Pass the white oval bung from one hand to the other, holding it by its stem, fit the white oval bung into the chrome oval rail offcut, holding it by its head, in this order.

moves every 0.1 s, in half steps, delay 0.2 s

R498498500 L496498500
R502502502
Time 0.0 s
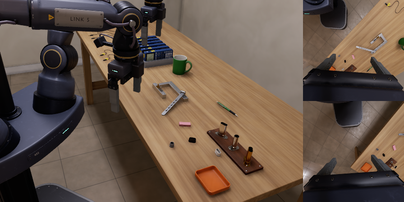C532 R487602417500600500544500590110e414533389 L504589506500600500544500590110e426526520

R512508505502502500496
R523516510504510498500
R535524515508518499495 L498498498
R541528519514524499500
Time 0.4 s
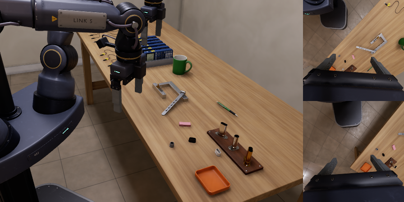C532 R489603418500600501545499589106e416533389 L504589506500600500544500590110e426526520

R539528517516528497495
R535528515518532497500
R531526513518532497495
R529524510518532497500
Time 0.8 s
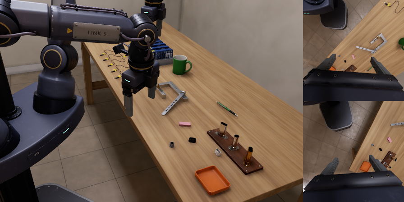C532 R498609422502599511561490578096e423538390 L504589506500600500544500590110e427526520

R529524512518532497496
R527524512518532497500
R525522510516532497495
R525522508516532497500
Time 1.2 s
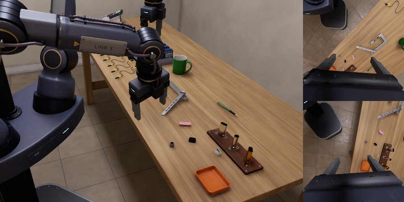C532 R505615425507597523578480559087e427541389 L504589506500600500544500590110e426526520

R525522510518532497496
R523522510518532497500
R523522508518534497496
R523520508518532497500
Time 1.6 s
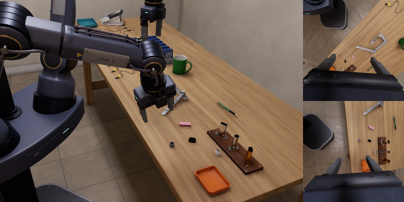C532 R510620427514594532588474539078e429544388 L504589506500600500544500590110e426526520

R523522510518532497496
R523522510516532497500
R523522508516532497496
R523520508516532497500
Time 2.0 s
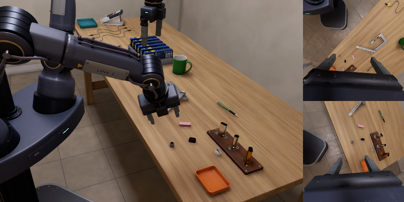C532 R517626430525588540595469508070e431545387 L504589506500600500544500590110e426526520

R523522508518532497497
R523522508518532497500
R523522508518532497497
R523520510516532497500
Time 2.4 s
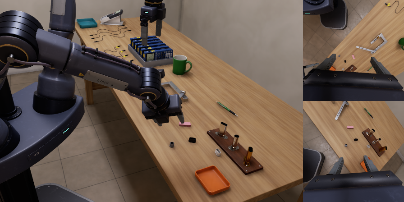C532 R523631432537582544593469481063e433547387 L504589506500600500544500590110e426526520

R523522510516532497497
R523524510518532497500
R525524508518532497500
R525524508516532497500
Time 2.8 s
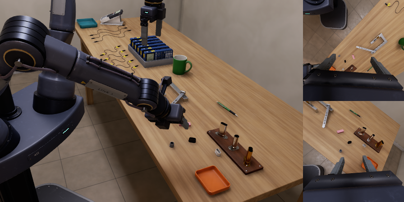C532 R528636434549576543585472455057e436550388 L504589506500600500544500590110e426526520

R525524510516532497496
R527526510518532497500
R527526508518532497500
R529528508516532497500
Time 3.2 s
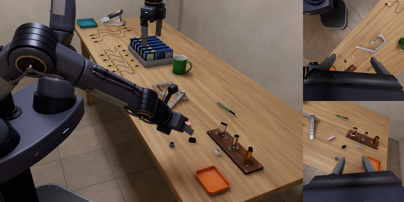C532 R535642436560570540570478432053e439554390 L504589506500600500544500590110e426526520

R531530511516532497500
R535532511518532497500
R537534513518532497500
R543538515516530497500
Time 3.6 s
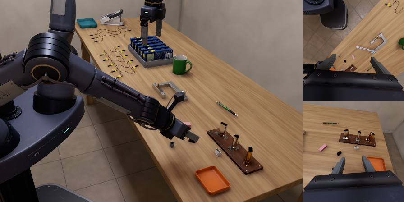C532 R542649438570564533551488415053e444561394 L504589506500600500544500590110e426526520

R553548518514530497500
R559552519512522499500
R559548517506512498500
R547538512
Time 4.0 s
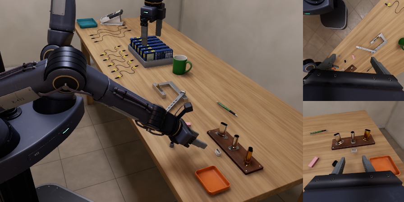C532 R553659442577560524531499405053e451572403 L504589506500600500544500590110e426526520

R531524511
R514508505
R502502502
R498498500
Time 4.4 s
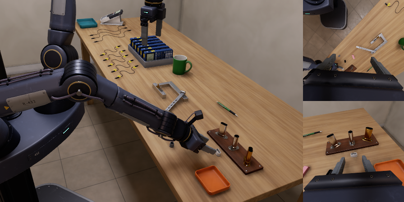C532 R563667445578559522527500404053e454586416 L504589506500600500544500590110e426526520

hold
hold
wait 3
R494496498
hold
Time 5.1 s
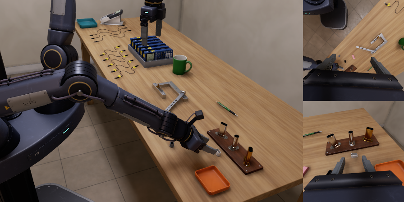C532 R563667445578559522527500404053e454587417 L504589506500600500544500590110e426526520

hold
hold
R506504498
R514510501
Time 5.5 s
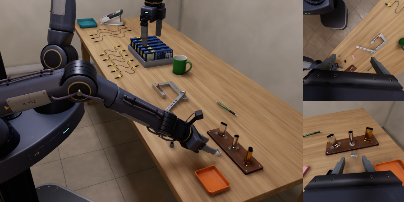C532 R562666445578559522527500404053e454587416 L504589506500600500544500590110e426526520

R524518504
R530522504500502498500
R530522506
R523518508
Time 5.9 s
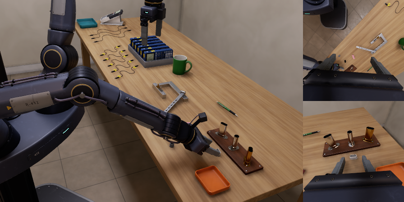C532 R567670445578559522527500404053e455592420 L504589506500600500544500590110e426526520

R515512507
R508506503
R502500500
hold
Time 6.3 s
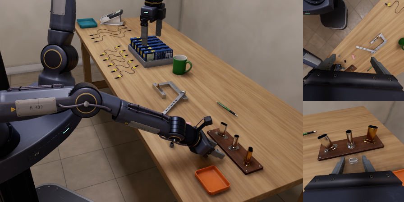C532 R572674447578559521527500404053e455607425 L504589506500600500544500590110e426526520

hold
R496498498500500500460
R498498498500500500460
R498498498500500500460
R496498500
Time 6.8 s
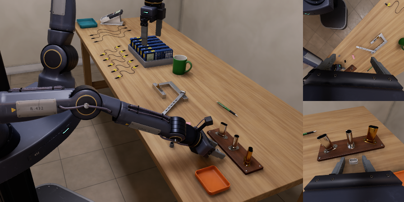C532 R572674447578559521527500404053e454609425 L504589506500600500544500590110e426526520

R496496500500500500460
R496496500500500500470
hold
hold
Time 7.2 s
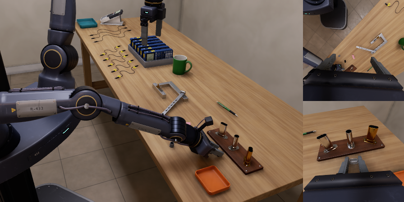C532 R572674447578559521527500404027e454610425 L504589506500600500544500590110e426526520

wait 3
R494486496 L501506492498500500500
R488472495 L507514485496498500493
R478452494502500500500 L512524475490494503500
R468436493506502500500 L517530467479492506486
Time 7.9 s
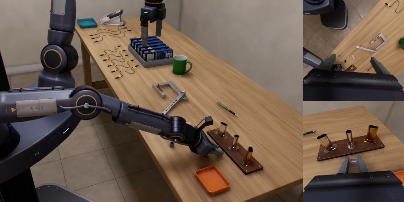C532 R572673447578559521527500404027e454608425 L504590506500600499544501590110e427526520

R460428493516504503500 L519532463473490508500
R458430495526506506500 L519528465469488508491
R462440495531508509500 L517526467467486507500
R466452497533508509500 L515526469467486507493
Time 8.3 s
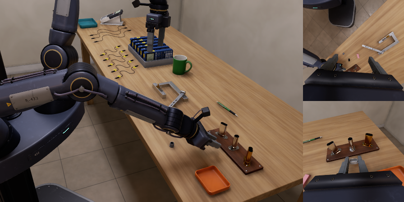C532 R567661446578558523525505403027e454587421 L508596499496599486538515591096e433526519

R470460496536508507500 L514524473469486508500
R472464494536508507500 L514522473469486508494
R474468496534508507500 L514522471467488507500
R476470498535508509500 L514522473467486507494
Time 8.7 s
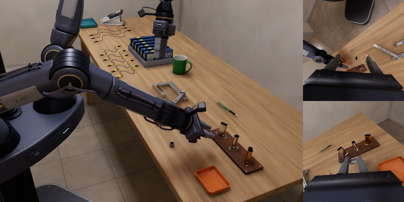C532 R560651446577556531519527406027e452575405 L512601494493593465528536589081e440528518

R476472498535508509500 L514520473467486507500
R476474498536508507500 L512520473467486507494
R476476496534508507500 L512520473469488510500
R476476496536508507500 L512520473469486510496
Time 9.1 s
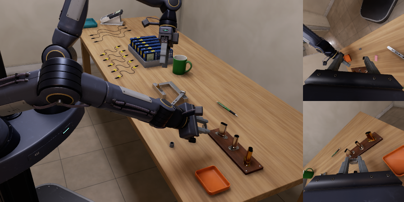C532 R555644445576552540510552415027e450574389 L516607488492582443517558580069e448531519

R476476500536508507500 L514518473467486507500
R476478498534510507500e489546439 L512518473467486507496
R478478498534508507500e488552445 L512518473469488508500
R476478498536508507500e488564447 L512520473469486508500
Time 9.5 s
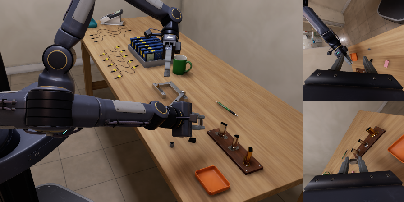C532 R550638445576543549501574433027e448582372 L520612481495562422504578562059e455535520

R476480498536508507500 L512518471467486507500
R476480500534508507500 L513518469467486507500
R476480498534510507500 L513518469469486510500
R474480498534510507500 L513520467469486510497
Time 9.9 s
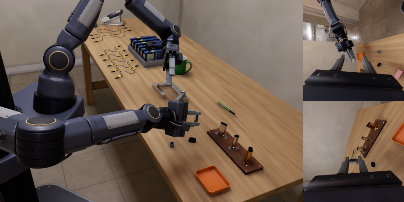C532 R545634444577534554492589455027e445595360 L523616475500542409493591542055e463541523

R474480498534508507500 L513518463469488508497
R472480498534508507500 L515520457469488508500
R470480496530508504500 L516518451473488506500
R470480496528508504500 L514516447477490506500
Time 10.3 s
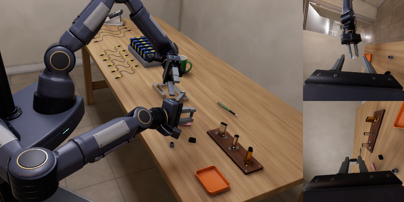C532 R541631444579526555485596476027e441611353 L526620469506522403485597521055e471550526

R474484496518504503500 L507510458
R478488498510502501500 L502504472
R486492499 L499498486
R492496499 L498498494
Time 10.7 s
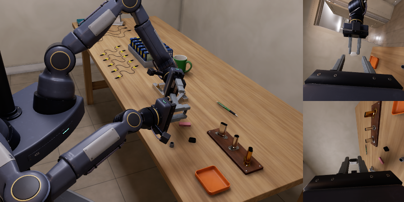C532 R535627443581518556480598498027e437625351 L530625459513504401479598501052e479558526

L498498498
hold
hold
hold
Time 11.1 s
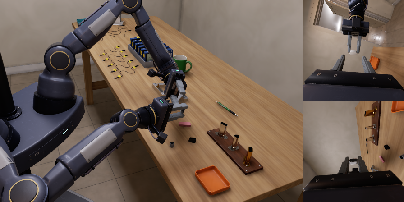C532 R533626443581517556480598501027e436627351 L530625456513504401479598501052e479558525

hold
L494496498
hold
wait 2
L499500492498500500500
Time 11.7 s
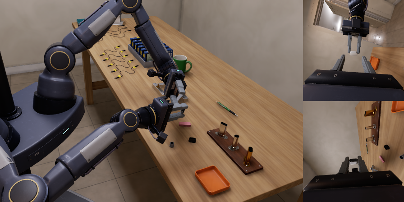C532 R533626443581517556480598501027e436627351 L530625456513504401479598501052e479557525

L501500484498500498500
L502500472
L503500466
L503500468
L502498472
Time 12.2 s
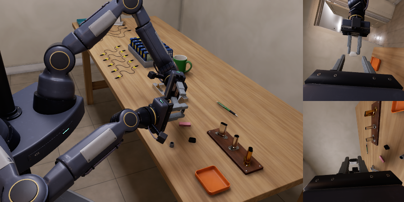C532 R533626443581517556480598501027e436627351 L531625453513503401480598501052e480558524

L500498480
L497498486
hold
hold
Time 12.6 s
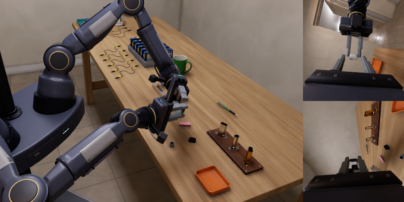C532 R533626443581517556480598501027e436627351 L532625447513503401480598501052e482559522

L498498500500500500460
L498498500500500500460
L498498500500500500460
L498498500500500500460
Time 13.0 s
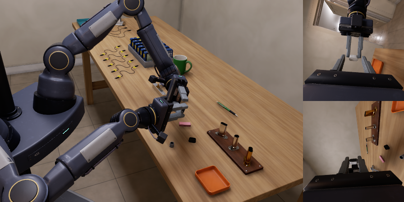C532 R533626443581517556480598501027e436627351 L532625446513503401480598501052e482559522

L498498500500500498470
hold
hold
R496498498500500502500
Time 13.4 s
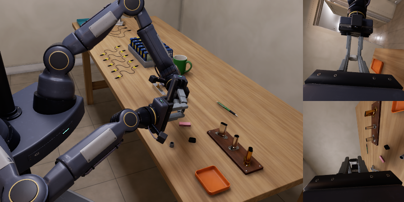C532 R533625443582516556480598501027e436627351 L532625446513503401480598500028e482559522

hold
hold
hold
hold
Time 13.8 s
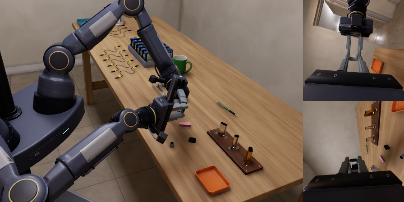C532 R533625443581517556479598501027e436626351 L532625446513503401480598500028e482559522

hold
R496498500500500500526
hold
hold
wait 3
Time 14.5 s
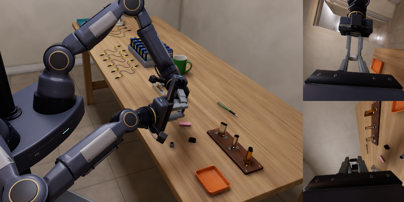C532 R533625443581517556480598501027e436627351 L532625446513503401480598501028e482559522

L496498498
hold
R497498492 L498496502
R496498478 L503494510504498502500
R493496457 L511494517510496505500
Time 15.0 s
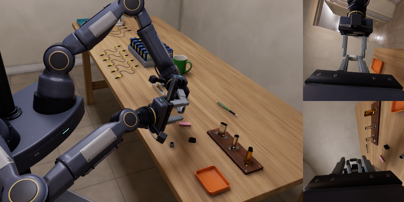C532 R533625443581517556479598501053e436626351 L532625446513503401480598501028e482559522

R489494443 L519494518518494505500
R485492437 L527496518525490508500
R485490443 L529498518531488509500
R488492455 L533498517533486509500
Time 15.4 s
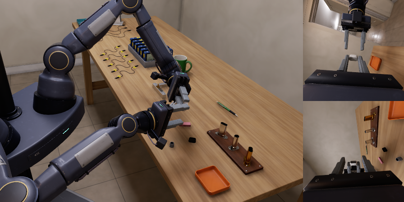C532 R532625435582517555479598501053e432623345 L535624449516511402477597507028e479556522

R490494471 L533500517533488511500
R493496485 L533502517535488513500
R494498496 L531502515535486511500
L531502515535486509500
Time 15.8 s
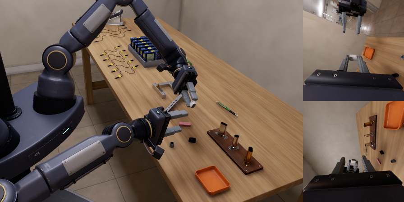C532 R530624426581517555479598501053e426617338 L541625453522532408470592525028e474548517

L531502515533488511500
L531502515533488511500
L531504515533488511500
R498498500 L531504515533486511500
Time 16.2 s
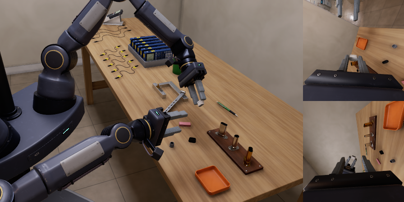C532 R530624424581517556479598501053e426616337 L548625456526556422459580544028e472543510

L531504515535486511500
L531504513535488509500
L531506513533488511500
L531508513533486511500
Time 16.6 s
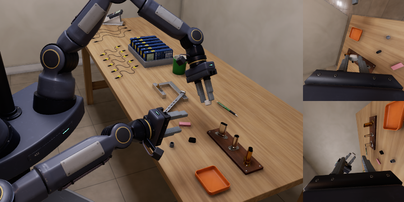C532 R530623424581517556479598501053e426616337 L557627460527578444446560559028e473542500

L531508513535486511500
L529510512533488511500
L531512515533488511500
L531514515533488511500
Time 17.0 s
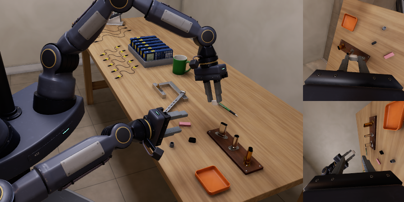C532 R530624424581517556479598501053e426616337 L564628463524592469436539566028e477546486

L531516513533488509500
L531520515531488509500
L527524514529490508500
L519524512522492506500
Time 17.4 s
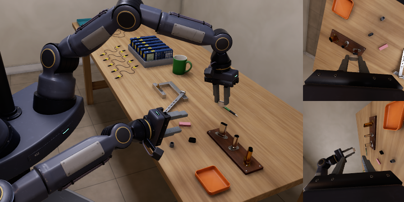C532 R530624424581517556479598501053e426616337 L571632466517598495428516567028e484557475

L511522507512494503500
L504514504504498502500
L500506504502500500500
L498502502
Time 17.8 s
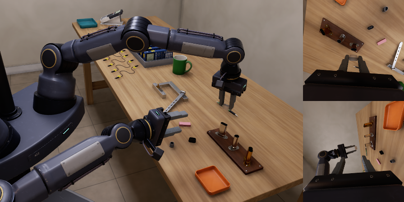C532 R530624424581517556479598501053e426616337 L577637468512599512423502564028e491572470

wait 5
R498498502
hold
hold
hold
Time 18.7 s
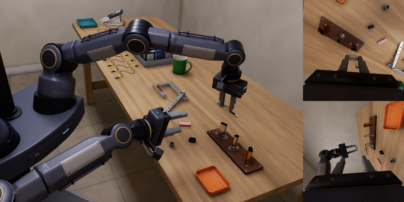C532 R530623424581517556479598501053e426616337 L577638468512598513423501564028e492573471

L498508502
L500522504
L503536508500504500500
L505544510502506500500
L505546510
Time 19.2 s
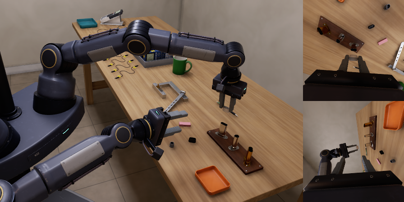C532 R530623424581517556479598501053e426616337 L577641469512598513423501564028e492574471

L503544508500502500500
L502534506
L498526504
L498514502
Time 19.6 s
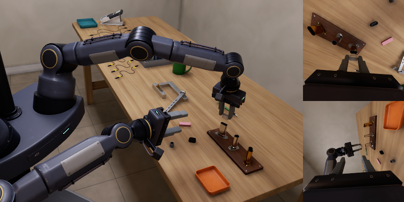C532 R530623424581517556479598501053e426616337 L579651471512598513425500566028e495580471

L498508500
L498504500
hold
hold
